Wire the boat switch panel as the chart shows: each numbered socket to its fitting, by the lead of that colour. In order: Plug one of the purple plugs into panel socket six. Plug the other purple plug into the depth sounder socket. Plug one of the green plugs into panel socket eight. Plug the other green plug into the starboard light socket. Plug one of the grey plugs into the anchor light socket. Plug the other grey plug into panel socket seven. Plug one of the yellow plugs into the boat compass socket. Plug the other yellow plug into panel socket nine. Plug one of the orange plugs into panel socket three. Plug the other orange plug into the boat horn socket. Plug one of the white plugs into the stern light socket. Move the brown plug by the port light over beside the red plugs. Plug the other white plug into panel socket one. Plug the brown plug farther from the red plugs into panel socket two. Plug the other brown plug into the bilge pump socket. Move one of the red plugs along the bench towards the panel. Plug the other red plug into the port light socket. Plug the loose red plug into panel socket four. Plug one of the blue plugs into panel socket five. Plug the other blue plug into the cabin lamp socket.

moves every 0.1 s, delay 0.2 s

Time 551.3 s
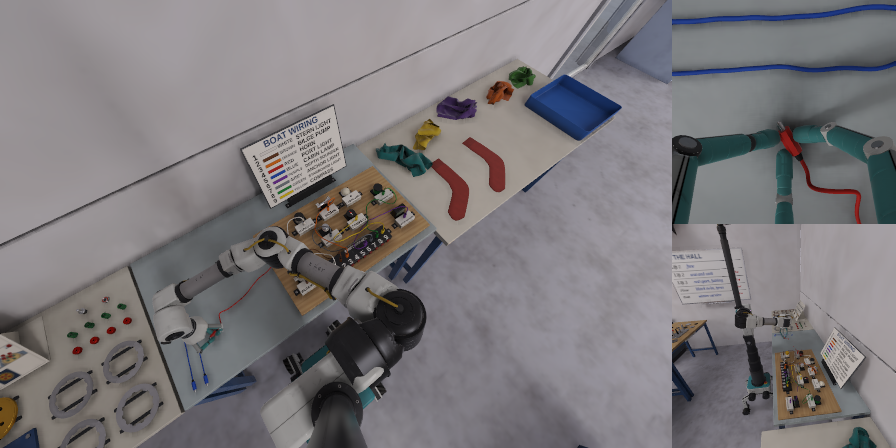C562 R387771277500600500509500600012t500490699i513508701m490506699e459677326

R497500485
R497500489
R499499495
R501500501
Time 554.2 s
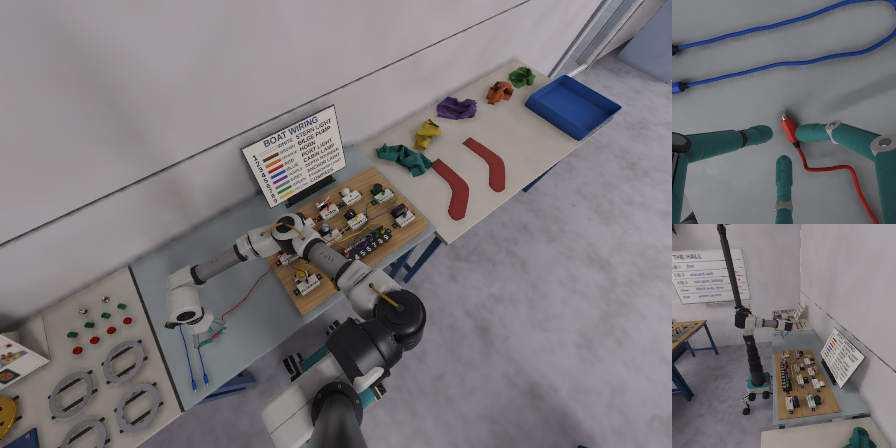C562 R390764278491598481526520594025t500481700i517510700m484509699e471679339

R509492513485514505500
R509493512485515505500
R508493512486514505500
R506495508
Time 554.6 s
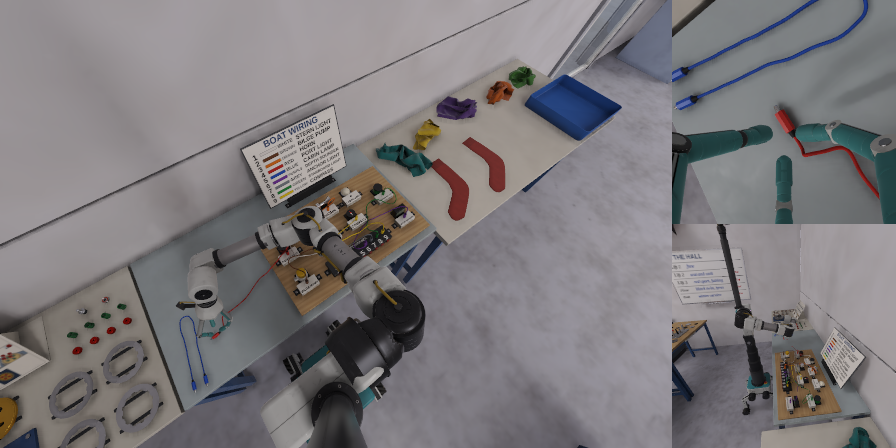C562 R392761282481592467540538583025t500481700i517510700m484509699e484685348

R503497503495505502500
hold
hold
hold
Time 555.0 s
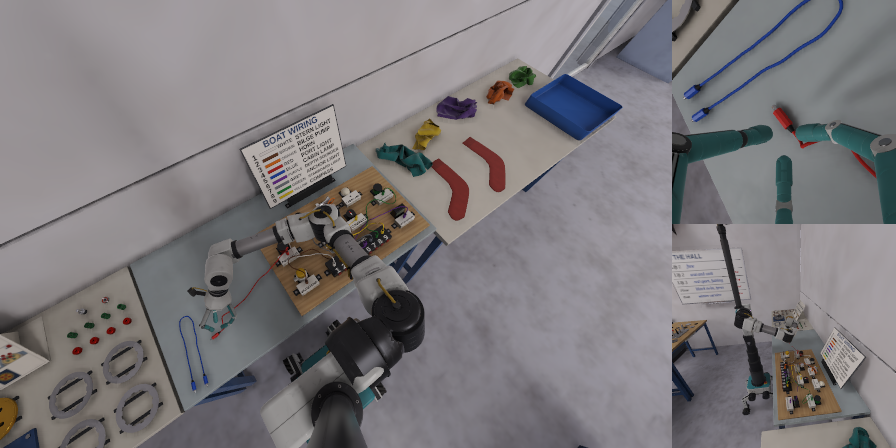C562 R393759285472587459548550572025t500481700i517510700m484509699e494689352

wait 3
R500500498
hold
hold
R499507495496505503500
R499513492492510507500
R499520490489514509500
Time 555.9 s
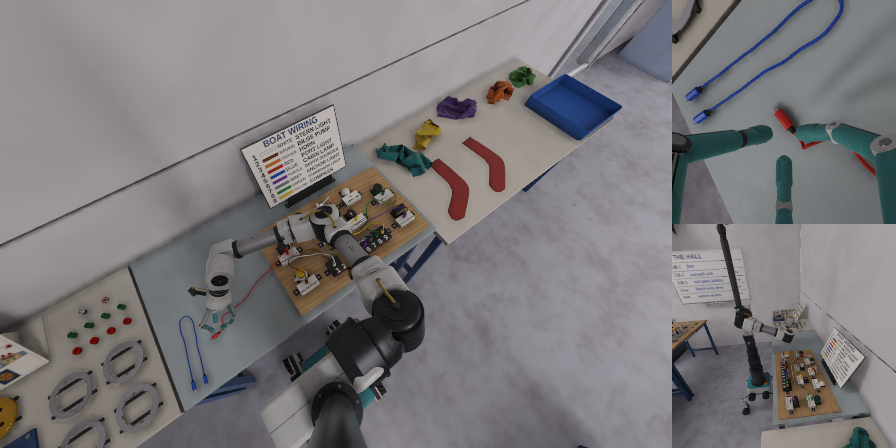C562 R393759284472586458548550572025t500481700i517510700m484509699e494690352

R499520491489515511500
R499522491489515510500
R499522491490513509500
R498523493493509506500
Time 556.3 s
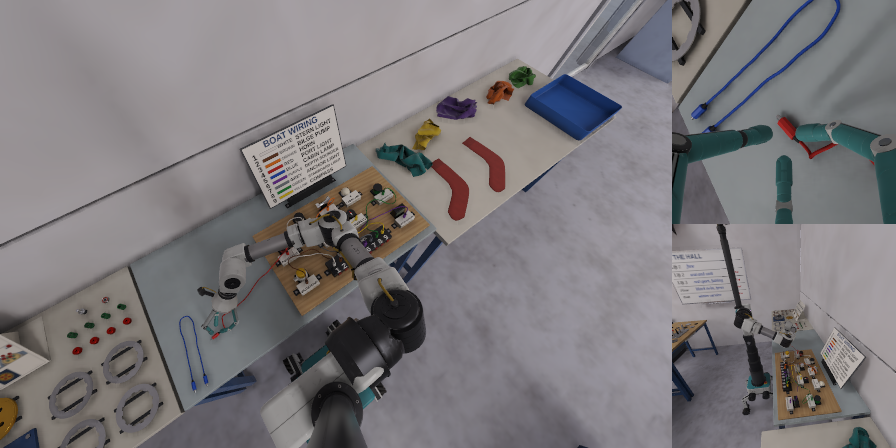C562 R392764282459579454552561559025t500481700i517510700m484509699e502698351

R498521495
R498514497
R499507498
hold
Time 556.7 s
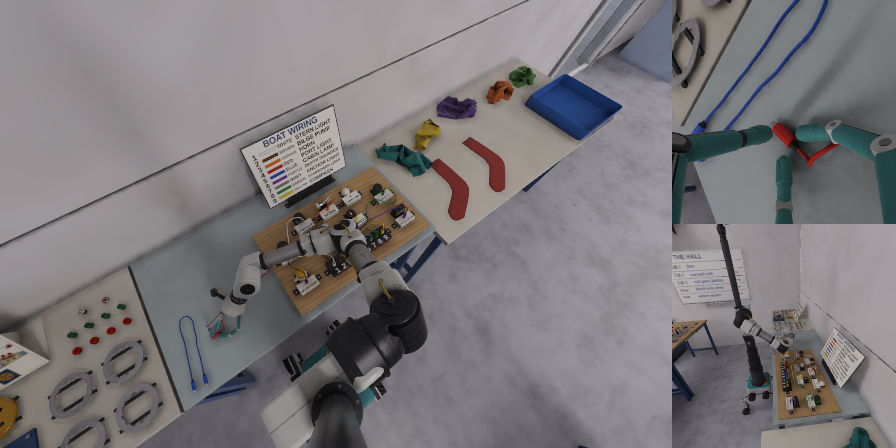C562 R390771280447571453553571547025t500481700i517510700m484509699e509707348

Ri500503501m499503501
Ri500504501
Ri500505501m499504502
Rt500506500i486496498m513496498
hold
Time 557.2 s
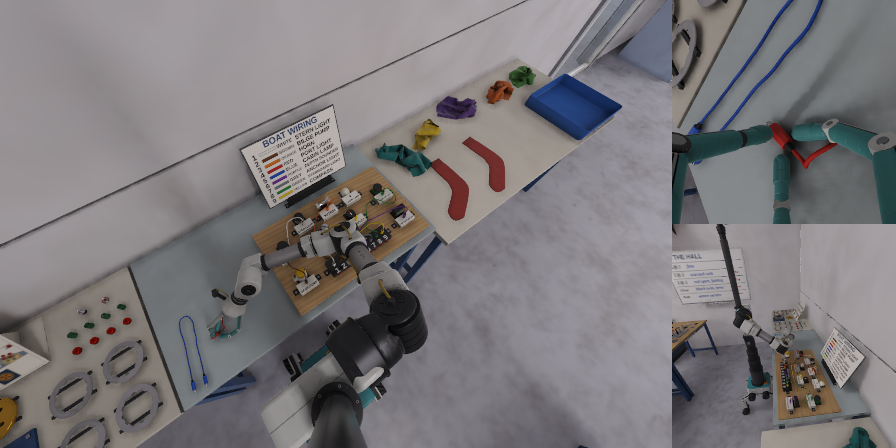C562 R390773280447570453553571546022t500481700i515506699m484506699e509708347

Ri490497498m510498498
Ri499502501m503503501
Rm504504500
Rt500502499i500502501m503504500
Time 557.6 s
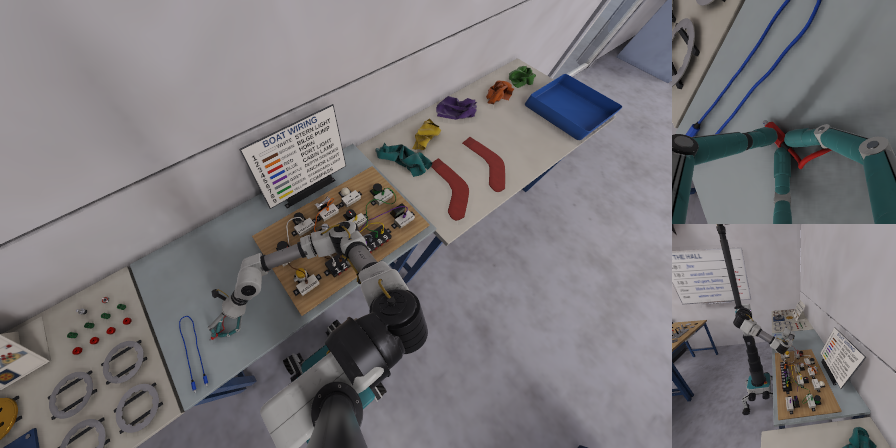C562 R390773279447570453553571546008t500486700i508503698m491503698e509708347

Ri501502501m502503500
Rt500501500i501502501m500503501
Rt500499500i503502501m500504501
Rt500499501i504502502m499504502
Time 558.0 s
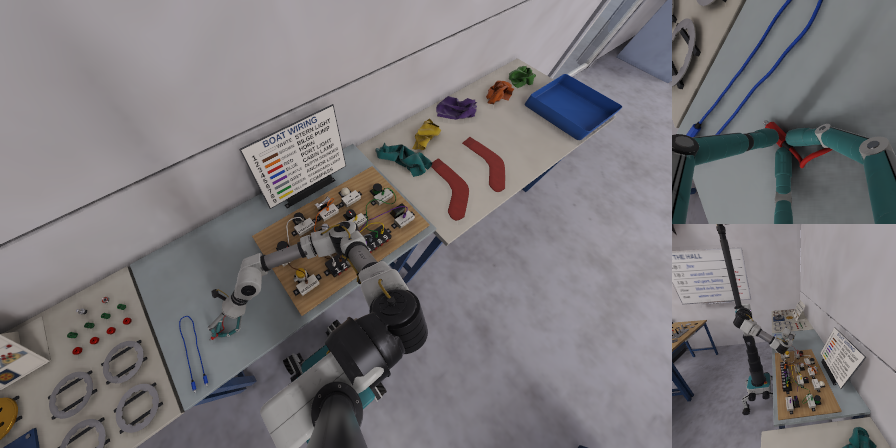C562 R390773279447570453553571546008t500488699i509504699m492504699e509708347

Ri504502502m497504502
Ri504502502m495504502
Ri504502502m494505502
Rm493504502
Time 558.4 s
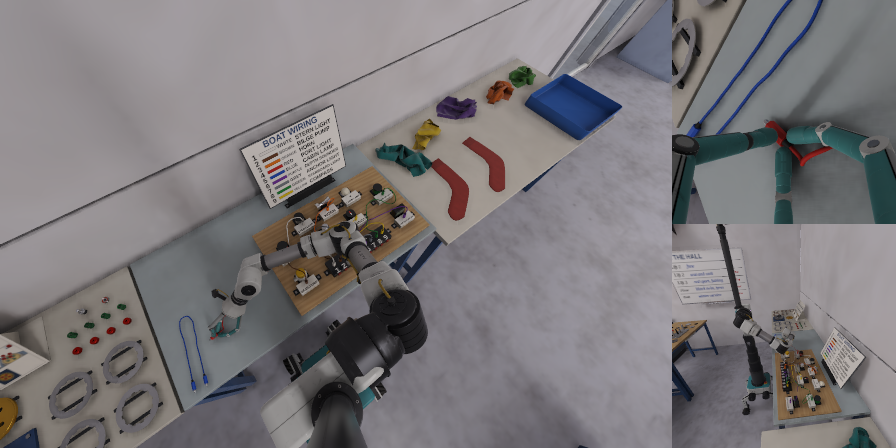C562 R390773279447570453553571546010t500486700i511504700m492504699e509708347

hold
hold
R500500498
hold
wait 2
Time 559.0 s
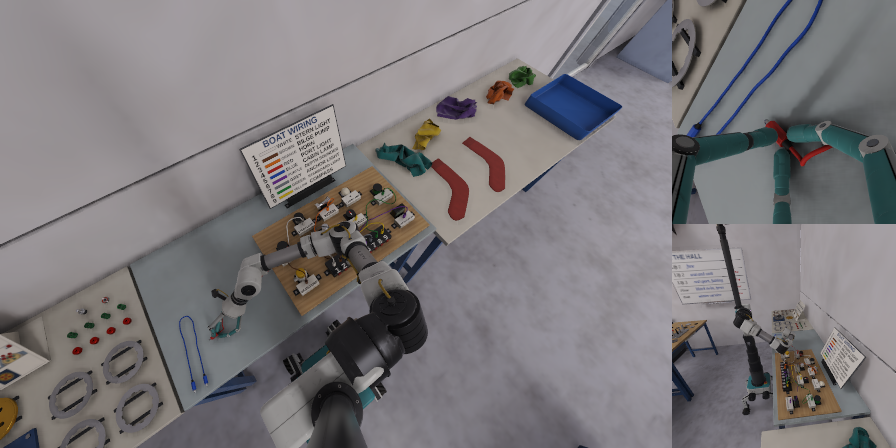C562 R390773279447570453553571546013t500486700i512503700m489504700e509708347

Rt500500499i482496493m517494494
hold
hold
Rt500501500i487497496m513497496
Rt500502500i487498496m512498496
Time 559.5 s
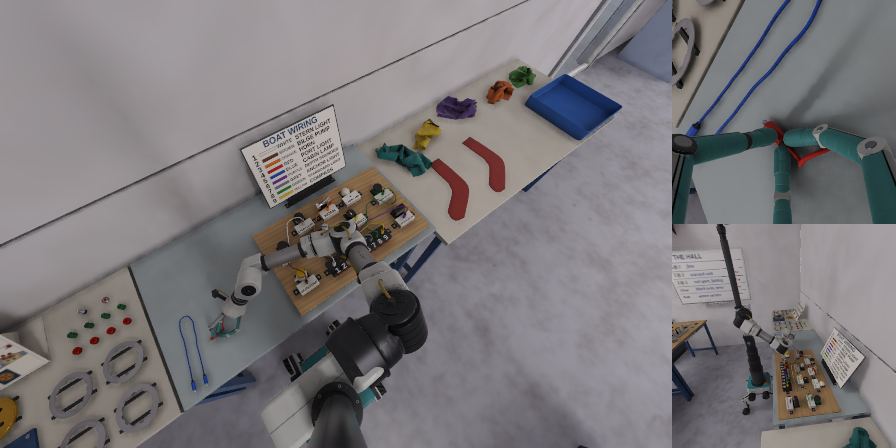C562 R390773279447571453553571546007t500486699i507502698m492502698e509708347

Rt500503500
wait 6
R500499499
R500497499
R500494499
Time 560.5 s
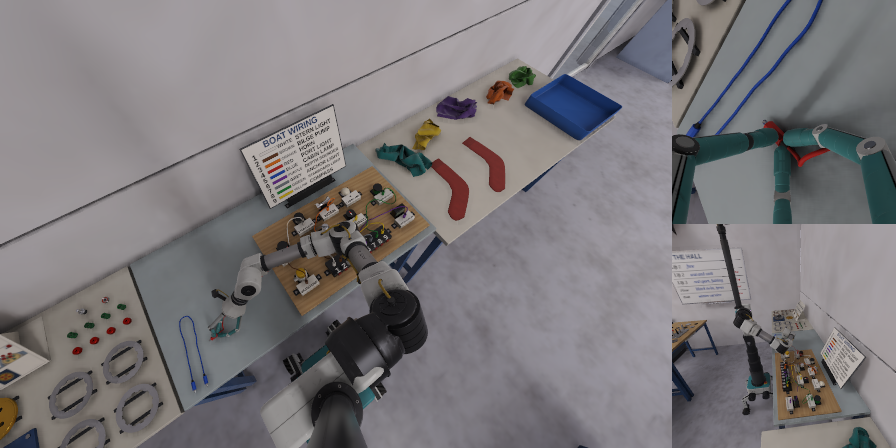C562 R390773279447571453553571546006t500487700i507502699m492502698e509708347

R500490499
R500487498
R500489498
hold
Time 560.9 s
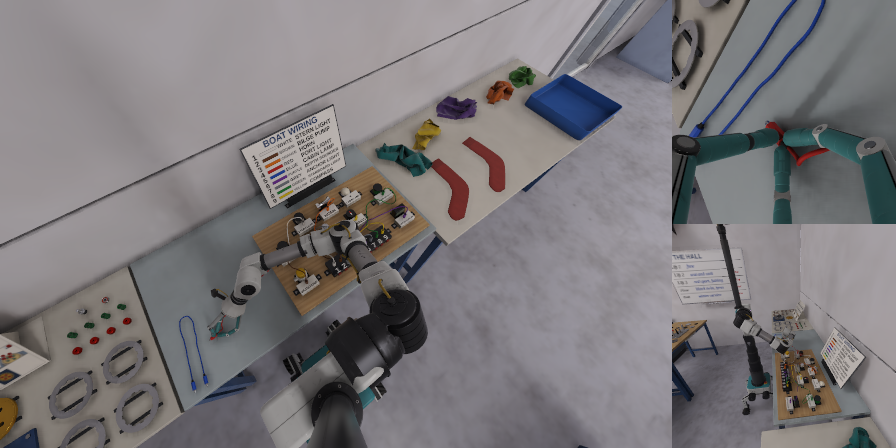C562 R390771280447571453553571547006t500488700i507502699m492502698e510708348

hold
hold
R504492507
R509483515501499499500
R514471525503496498500
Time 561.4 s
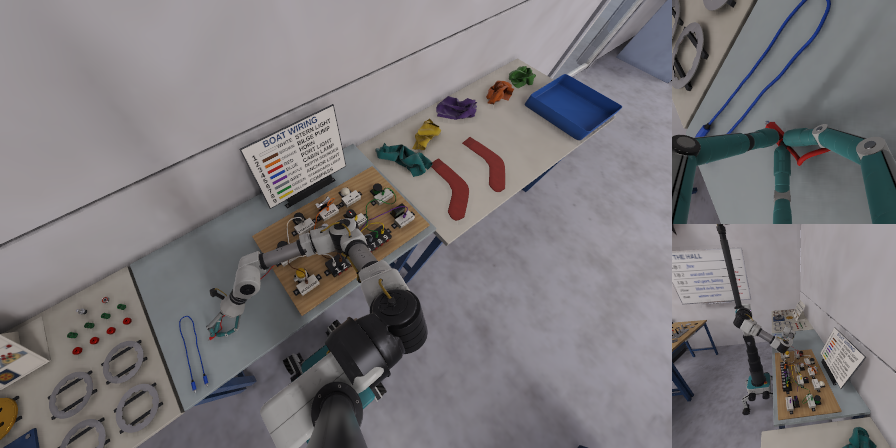C562 R390769279447571453553571546006t500488700i507502699m492502698e509706349

R516463528505492497500
R517458530508487495500
R516456529510484494500
R516455528512481493500
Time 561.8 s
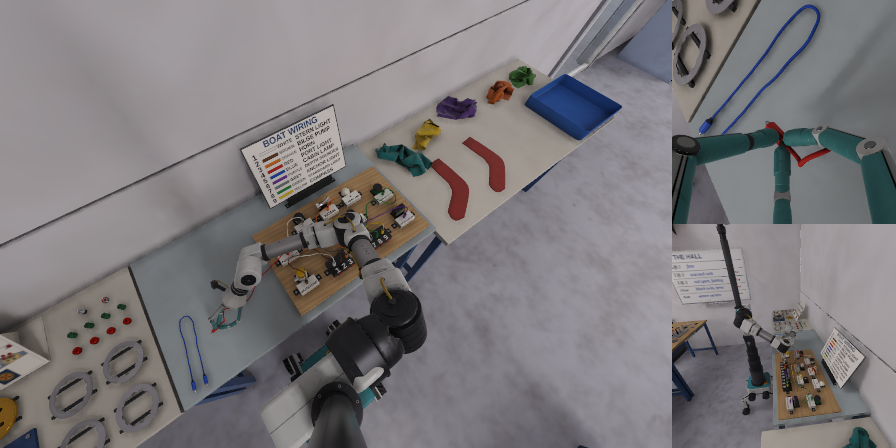C562 R394762287450573453553569550006t500488700i507502699m492502698e513701353

R516454527512480492500
R516453527512480492500
R516453527512480492500
R516454526513480493500
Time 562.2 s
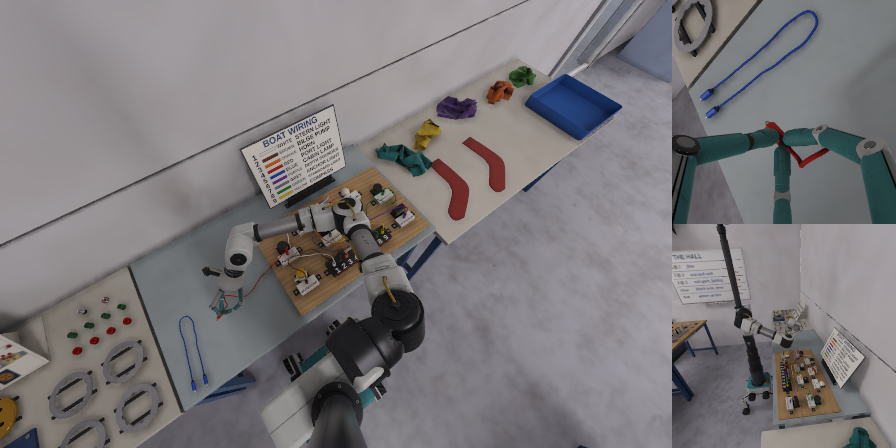C562 R401747297465582454545558568006t500488700i507502699m492502698e510687359

R516454526513480493500
R517455526513481493500
R519456527513481493500
R521458527514481495500
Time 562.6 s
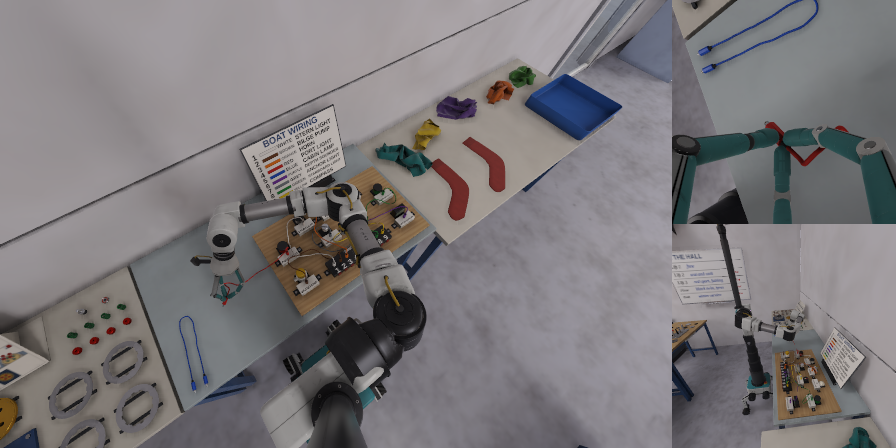C562 R407734305480589460533545583006t500488700i507502699m492502698e505673362

R522460528514481497500
R524461528515481499500
R525462529515480500500
R526462530515480501500
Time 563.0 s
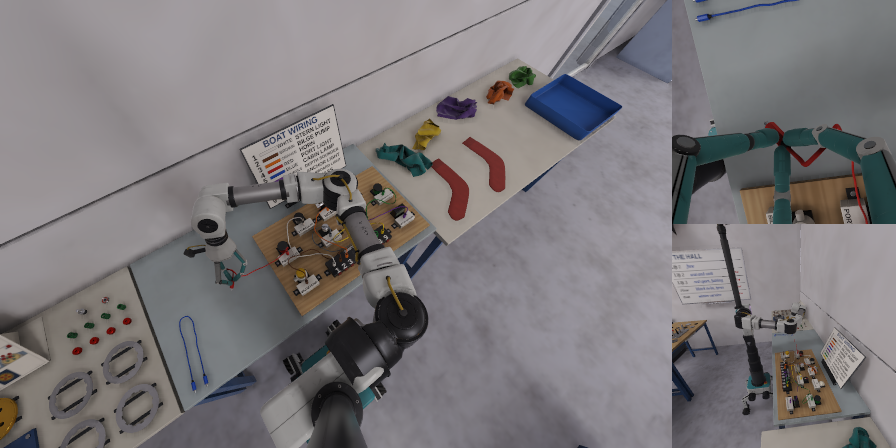C562 R416719317494596473513528595006t500488700i507502699m492502698e504659364

R526463530514480501500
R526463529514481501500
R526464529514481500500e523470503
R525465527514482500500
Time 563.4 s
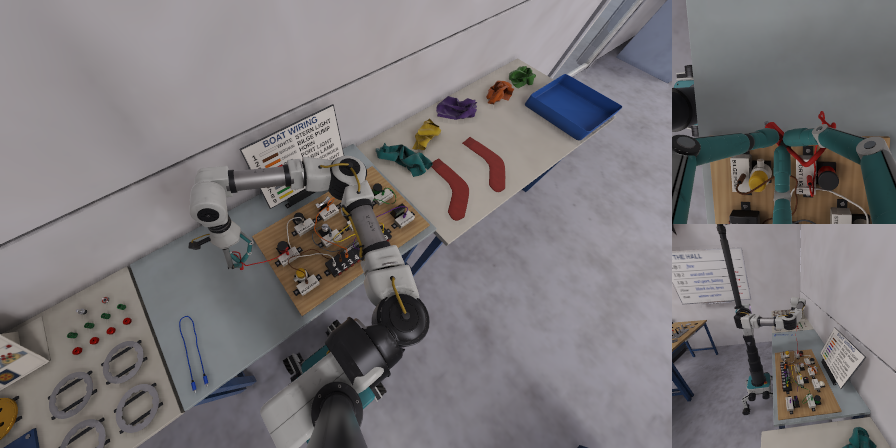C562 R423708328497599487493513599006t500488700i507502699m492502698e509648366

R523469524513484500500
R516478516509489500500
hold
hold
